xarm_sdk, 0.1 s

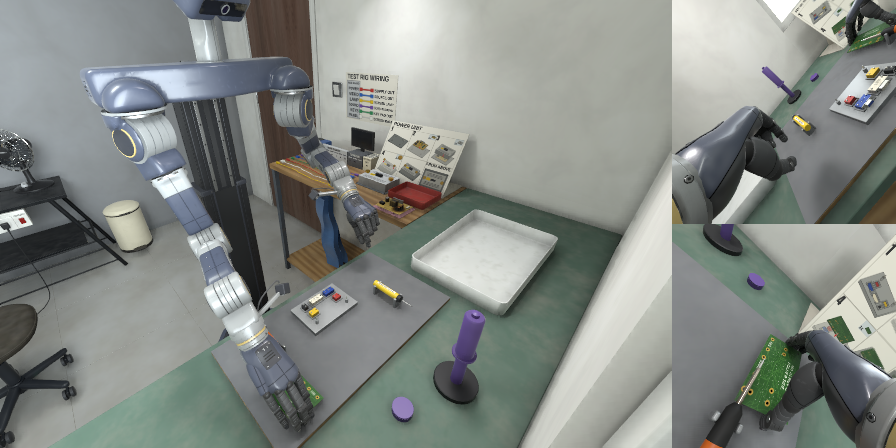R 567 -212 27, 3 0 -100, 100 7 3, 96, tips 15 -21 118, 21 110 122, 4 109 125, -12 110 120, -27 99 105. L 401 200 116, 38 -1 -92, -87 34 -36, 15, tips 15 -26 124, 15 -68 126, 6 -44 74, -10 -40 66, -21 -39 59. Base. Camera 897 -364 631, -63 58 -52, 68 73 -2
right.set_servo_cartesian([567.4, -212.0, 26.5, 178.1, 0.3, 93.9])
right.set_gripper_position(850)
right.move_thumb(15.2, -20.6, 118.2)
right.move_index(20.9, 110.2, 122.3)
right.move_middle(3.8, 109.1, 124.7)
right.move_ring(-12.0, 110.2, 119.8)
right.move_little(-27.2, 98.7, 105.2)
left.set_servo_cartesian([400.8, 199.5, 116.2, -158.5, 7.1, -109.0])
left.set_gripper_position(130)
left.move_thumb(14.9, -26.2, 124.4)
left.move_index(14.8, -68.0, 126.0)
left.move_middle(6.2, -43.8, 74.1)
left.move_ring(-9.9, -39.9, 65.7)
left.move_little(-21.1, -39.2, 59.4)
base.move(0.0, 0.0, 0.0)

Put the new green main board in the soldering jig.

right.set_servo_cartesian([568.2, -226.2, 27.9, 178.1, 0.4, 93.8])
right.move_thumb(13.1, -14.5, 119.9)
right.move_index(20.7, 101.1, 125.4)
right.move_middle(3.9, 103.0, 125.8)
right.move_ring(-11.7, 107.5, 120.7)
right.move_little(-28.0, 102.3, 103.5)
left.set_servo_cartesian([400.7, 199.5, 116.2, -158.5, 7.1, -109.0])
left.set_gripper_position(129)
left.move_thumb(14.8, -25.9, 124.4)
left.move_index(14.5, -66.8, 125.9)
left.move_middle(6.0, -44.2, 73.5)
left.move_ring(-9.9, -39.9, 65.5)
left.move_little(-21.4, -39.6, 59.2)
